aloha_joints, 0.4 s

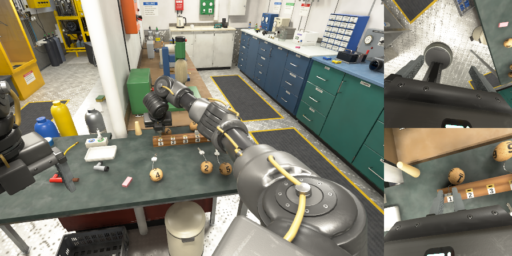R joints 69 47 -44 52 -75 -49 118, 673 -604 80, 35 -36 -86, -71 -71 0, 21. L joints 143 -16 -123 88 -39 51 -157, 449 -87 286, 0 0 -100, 0 -100 0, 110. Torso joints 774. Camera 103 -73 590, 49 -68 -55, -81 -59 0
[2.488, -0.274, -2.155, 1.536, -0.672, 0.898, -2.741, 1.00, 1.202, 0.813, -0.767, 0.903, -1.307, -0.860, 2.068, 0.19, 0.774]

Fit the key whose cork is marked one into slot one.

[2.488, -0.275, -2.155, 1.536, -0.672, 0.898, -2.741, 1.00, 1.190, 0.813, -0.768, 0.904, -1.290, -0.857, 2.062, 0.00, 0.774]
